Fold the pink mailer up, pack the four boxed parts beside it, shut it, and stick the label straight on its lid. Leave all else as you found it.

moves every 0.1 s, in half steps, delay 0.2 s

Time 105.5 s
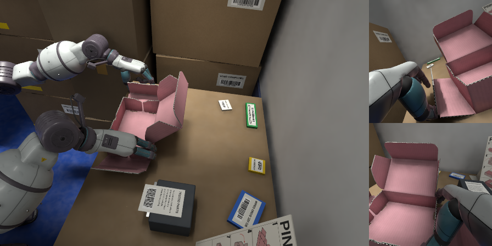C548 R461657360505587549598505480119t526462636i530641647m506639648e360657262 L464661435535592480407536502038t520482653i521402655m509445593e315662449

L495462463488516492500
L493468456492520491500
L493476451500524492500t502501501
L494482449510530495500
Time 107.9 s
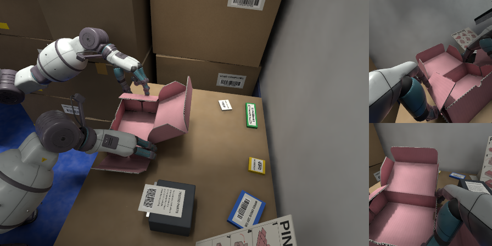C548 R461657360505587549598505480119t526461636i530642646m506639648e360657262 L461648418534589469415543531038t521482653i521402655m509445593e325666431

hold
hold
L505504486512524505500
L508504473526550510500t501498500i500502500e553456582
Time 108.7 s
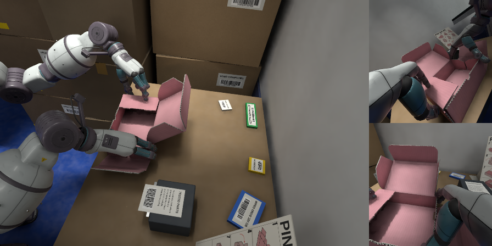C548 R461657360505587548598505480119t526461636i530642646m506639648e360657262 L462650413515597480429525566034t521479654i521404655m509445593e342654441

L506524487547552526500i501512500
L504524493538550518500t500499500i500502500
L504522498525546511500t500492499i500504498m500500499
L504516501513542506500m500500497
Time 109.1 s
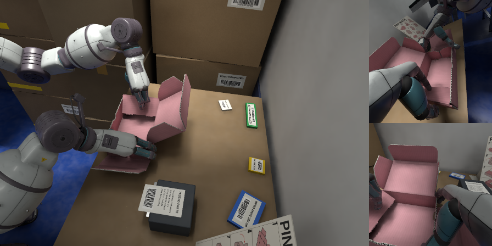C548 R461657360505587549598505480119t526461636i530642646m506639648e360657262 L462654411495599514461486591029t521481654i523417655m509445593e360639447

L504510501503538503500e522472512
L504506504497532500500i500502500m500500498e514472523
L505502507490518499500t500497500i500504500m500500499
L503504508483506498500m500500499
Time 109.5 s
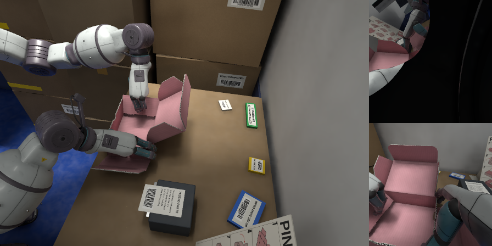C548 R461657360505587549598505480119t526461636i530642646m506639648e360657262 L463657411498597523490476597021t522473653i523418654m509445590e365632449

L503504511477500498500t500496500i501505500
L504502514476500500500i501506499
L502502513479498500500t500497500i501507499
L502502510482498500500t500497500i501507499
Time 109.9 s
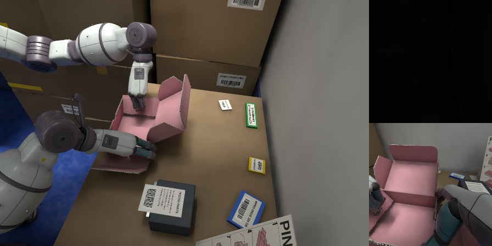C548 R460657360505587549598505480119t526461636i530642646m506639648e360657262 L463657412500599511496489599018t522470653i523418655m509445589e363633450

L503502508487498499500i501507499
L503502505t500497500i501508499
Lt500497499
hold
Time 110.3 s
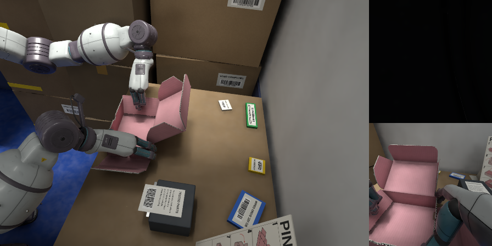C548 R461657360505587549598505480119t526461636i530642646m506639648e360657262 L463657413500600500496500600013t522467653i524420655m509445589e362635451

hold
Lt500498500i501508498
Lt500497500i501509498m500500499
Lt500496500i501510498
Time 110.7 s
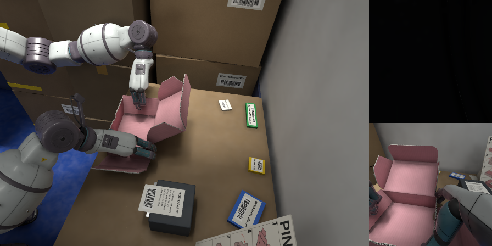C548 R461657360505587549598505480119t526461636i530642646m506639648e360657262 L463657413500600500496500600010t522464652i524422655m509445589e362635451

Lt500496499i502511497
Lt500495499i502512497m500500499
Lt500495499i502513497
Lt500494499i502513496m500500499
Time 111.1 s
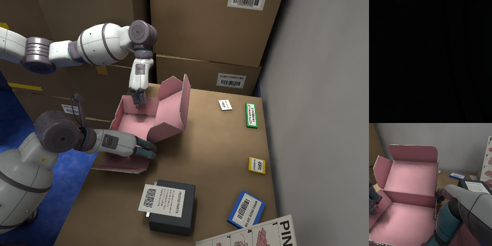C548 R460657360505587549598505480119t526461636i531642646m506639648e360657262 L463657412500600500496500600005t522460652i524424655m509445588e362635451

Lt500493499i502514496m500500499
Lt500492498i502515495m500500499
Lt500492498i502516495m500500499
Lt500491497i502517494m500500499
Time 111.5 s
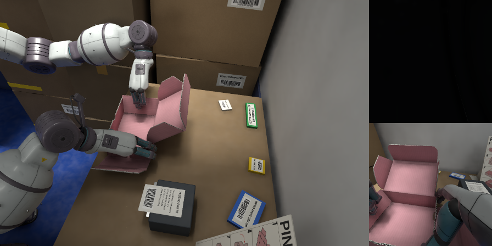C548 R460657360505587549598505480119t526461636i531642646m506639648e360657262 L463657413500600500496500600003t522459652i524425655m509445587e362635451

L503500505494500500500t501490497i503518494m500500499
L503498508493500499500t501489497m500500499
Li503519493m500500498
Lt501488496i503520493
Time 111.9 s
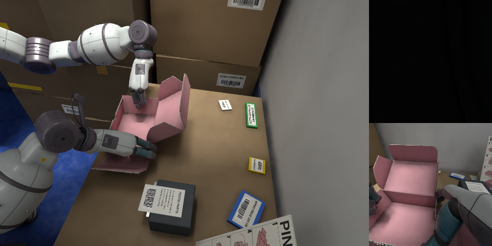C548 R460657360505587549598505480119t526461636i531642646m506639648e360657262 L463657413500600498496502600002t522458652i524426655m509445586e362635451

Lt501488496i504521492
Lt501487496i504522492
L504500504499498501500t501486495i504523491m500500499
hold
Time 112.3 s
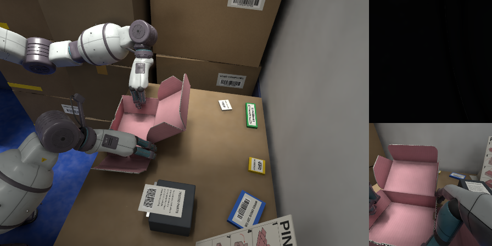C548 R460657360505587549598505480119t526461636i531642646m506639648e360657262 L463657413501600497497503600002t523457652i525426655m509445584e362635451

Lt501485495i504524491
L502498504t501484494i504525490m500500499
Lt501481494i503528489
L502496504493498499500
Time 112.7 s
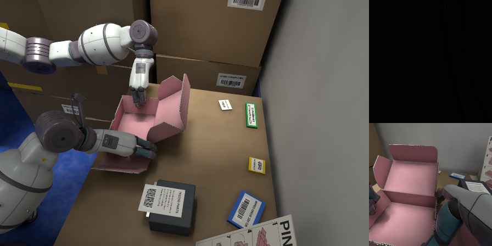C548 R460657360505587549598505480119t526461636i531642646m506639648e360657262 L463657413500600496496504600001t524457652i527426655m509445583e362635451

L502492504490500499500t500479493i501528488m500500499
L502494504493500499500t500477491i499528487
hold
L504500504t504476491i505529487m500500499
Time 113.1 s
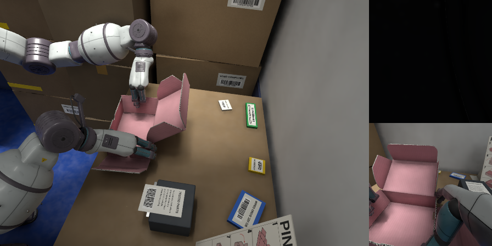C548 R460657360505587549598505480119t526461636i530642646m506639648e360657262 L463656413501600492496508600000t522457652i524428655m509445582e361636450

hold
Lt504475490i505531486m500499499
hold
Rt497504502i500497501 Lt503476490m500499498
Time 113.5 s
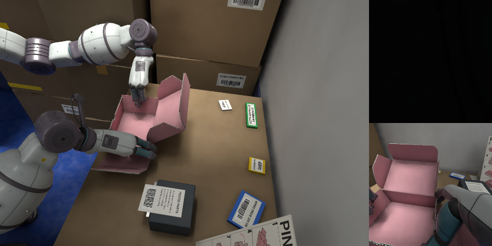C548 R461657360505587549598505480119t526461636i530642646m506639648e360657262 L463656413501600492496508600000t523457652i527428655m509445581e361636451

R497514506t499501500i500499500 Lt503482493i504524490
R496510507t500500499i500501500 L504502501501498501500t503486496i503520493
R495504506t499500499i500501499m500501499 L503512500511498502500t502489497i501517494
R495498503497504495500t499500499i500501499m500502498 L503522497517500502500t501491498i500514495
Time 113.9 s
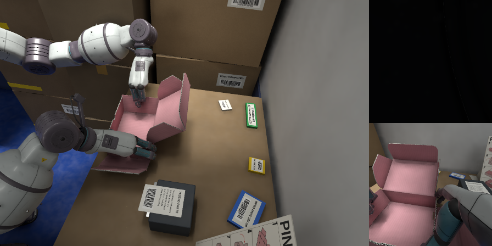C548 R460657360505587549598505480119t526460634i531642646m506639648e360657262 L463656413501600492496508600001t523457652i526428655m509444579e361635450

R493492499493508496500t498500499m500502498 L501532499513500501500t503492498i502511496
R494484495487512499500t499496496i500503497m500504497 L501544501t503492498i502510497
R497470489486516501500t498495496i500510491m500511492 L500552503t503492498i501508498
R499464489486516501500t497496497i500516485m500512490 L500546503500498500500t500493498i501509497
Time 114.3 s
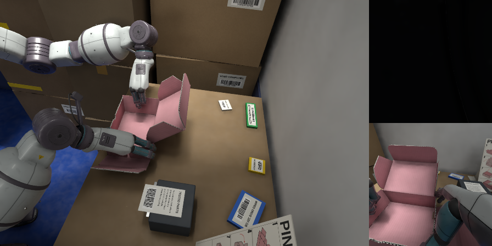C548 R459656359508589545597503476119t526459633i531644644m506641646e360657264 L463659413500600500497500600002t522460652i525430654m509444579e362635450

R501478493t497498499i500512489m500515488 L499542501
Rt498500500 Lt499493498i501505498
R504504501499500501500 L499536499
Ri499500500 Li500502499
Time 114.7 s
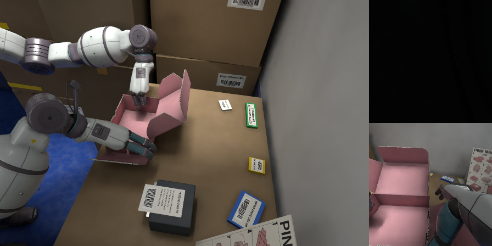C548 R458650357511592538595502468119t522455630i531659630m506657634e363656266 L464662413501600501496499600001t522461653i525436653m509444574e361636450

R503502500 Li500501500
L499532499
L499538499
L499540499
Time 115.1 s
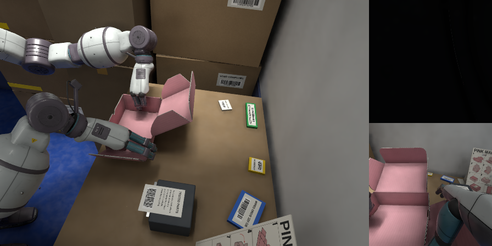C548 R458650357511592538595502468119t522455630i530660630m506660631e364656266 L464662413502600501496499600001t521462653i525436652m509444573e361636450

Rt499501500 L499540499
Lt502490498i501502499
hold
Li500501500
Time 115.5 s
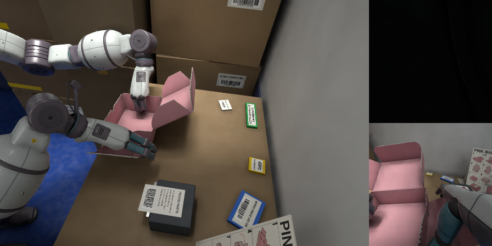C548 R459650357511592538595502468119t521456630i530660630m506660631e364656266 L464665413500600501496499600002t521463653i526438652m509443578e360637450

L500518500t501490498
L500524500
L500528500
hold
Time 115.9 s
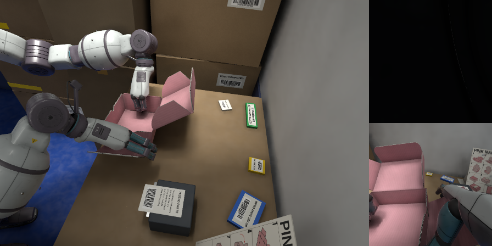C548 R458650357511592538595502468119t520456630i530660630m506660631e364656266 L464665413500600501496499600002t521463653i526439652m509443578e360637450

L500528503
hold
hold
L500514500509498502500
L501502499517498502500t501492498
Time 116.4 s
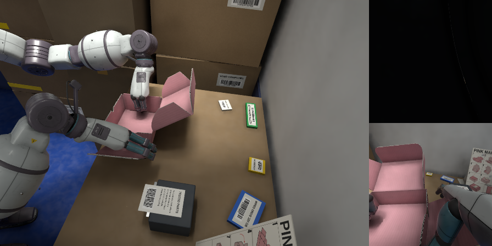C548 R458650357511592538595502468119t520456630i530660630m506660631e364656266 L464665412501600501496499600002t521464653i526439651m509443578e360637450

L500500497517500502500t500498500
R501500501t502499499 L500496497513500501500t500501500m500499500
L499492499t500501500i500501499
L500486500499500499500
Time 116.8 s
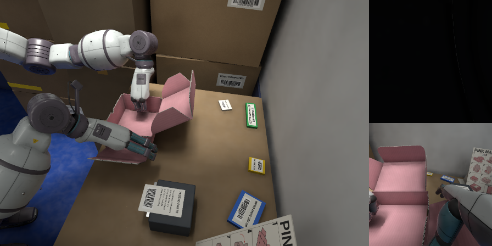C548 R459650357511592538595502468119t520456630i530660630m506660631e364656266 L464665413499599513496487599003t520465654i526438652m509443579e362635450

Rt502499499 L500480503492500500500
Rt503498499 L500474503487500499500
L500472503487498499500
L500474500490500499500t501494499m500501499
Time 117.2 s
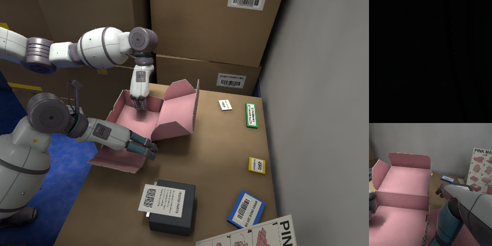C548 R459650357511592538595502468119t521456630i530660630m506660631e364656266 L464661413500600508496492600009t520469654i526438652m509442579e362634451

L500482500494500500500t502491499
Lt503489498
Lt503487498i500502500
Rt500500499 Lt504485497m500502499
